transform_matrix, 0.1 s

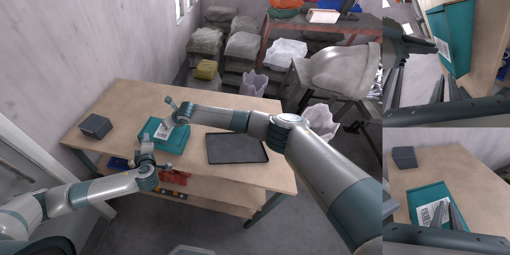R 704 228 101, 42 52 -74, 78 -63 0, 16. L 583 293 120, 87 38 -32, -39 13 -91, 12. Base. Camera 135 14 738, 65 9 -75, 14 -99 0
right matrix: 0.467 0.777 0.422 0.704 0.580 -0.629 0.517 0.228 0.667 0.003 -0.745 0.101; gripper: 0.016
left matrix: 0.303 -0.389 0.870 0.583 -0.918 0.127 0.376 0.293 -0.257 -0.912 -0.319 0.120; gripper: 0.012
base: 0.000 0.000 0.000

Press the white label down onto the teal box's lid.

right matrix: 0.467 0.778 0.421 0.675 0.581 -0.629 0.517 0.233 0.666 0.003 -0.746 0.107
left matrix: 0.173 -0.365 0.915 0.575 -0.951 0.178 0.251 0.339 -0.255 -0.914 -0.316 0.135
